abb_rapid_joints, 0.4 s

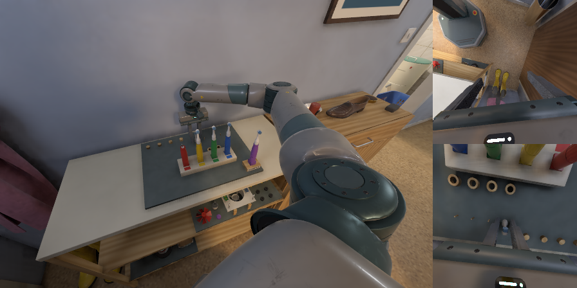R joints 74 56 -80 90 -99 86 -123, 630 -413 25, 0 0 -100, 40 92 0, 29. L joints -17 118 17 113 115 -78 29, 470 479 257, 0 0 -100, 0 100 0, 128. Torso joints 705. Base. Head -44 44. Camera 114 -57 593, 51 -50 -70, -70 -72 0
T_ROB_R: MoveAbsJ [74.1,55.6,-80.3,90.1,-99.0,86.3,-122.5], vmax, fine, tool0;
T_ROB_R: g_MoveTo 29.0;
T_ROB_L: MoveAbsJ [-16.6,118.3,16.6,112.9,114.5,-77.9,28.6], vmax, fine, tool0;
T_ROB_L: g_MoveTo 128.0;
Set_torso [704.6];
Set_base [0.0,0.0,0.0];
Set_head [-44.1,44.1];

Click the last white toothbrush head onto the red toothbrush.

T_ROB_R: MoveAbsJ [74.1,55.5,-80.3,90.0,-99.0,86.4,-122.5], vmax, fine, tool0;
T_ROB_R: g_MoveTo 0.0;
Set_base [-0.1,0.0,0.0];
